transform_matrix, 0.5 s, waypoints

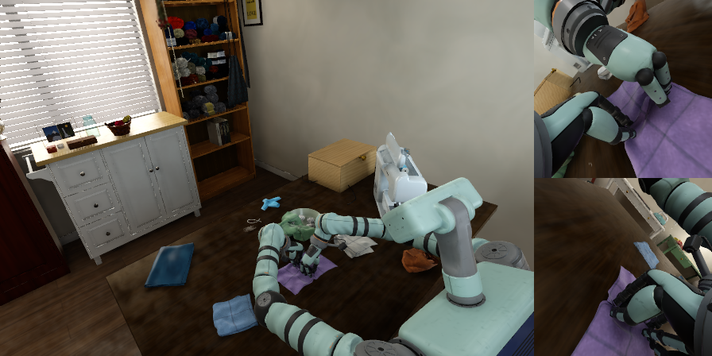R 591 38 13, 0 0 -100, -1 100 0, 1, tips 12 27 104, 17 41 105, 3 41 105. L 667 41 13, 0 0 -100, -2 100 0, 0, tips 13 -29 105, 18 -41 105, 3 -40 106. Base. Camera -24 540 845, 76 -44 -47, -54 -84 -8
right matrix: -1.000 -0.007 -0.001 0.591 -0.007 1.000 0.003 0.038 0.001 0.003 -1.000 0.013; gripper: 0.001; thumb: 0.012 0.027 0.104; index: 0.017 0.041 0.105; middle: 0.003 0.041 0.105
left matrix: -1.000 -0.018 -0.002 0.667 -0.018 1.000 0.001 0.041 0.002 0.001 -1.000 0.013; gripper: 0.000; thumb: 0.013 -0.029 0.105; index: 0.018 -0.041 0.105; middle: 0.003 -0.040 0.106
base: 0.000 0.000 0.000

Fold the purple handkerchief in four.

right matrix: -1.000 -0.011 -0.003 0.592 -0.011 1.000 0.002 0.037 0.003 0.002 -1.000 0.021; gripper: 0.000; thumb: 0.014 0.038 0.100; index: 0.017 0.034 0.102; middle: 0.003 0.037 0.103
left matrix: -1.000 -0.017 -0.003 0.668 -0.017 1.000 0.001 0.042 0.003 0.001 -1.000 0.022; thumb: 0.014 -0.044 0.100; index: 0.017 -0.032 0.102; middle: 0.003 -0.036 0.104
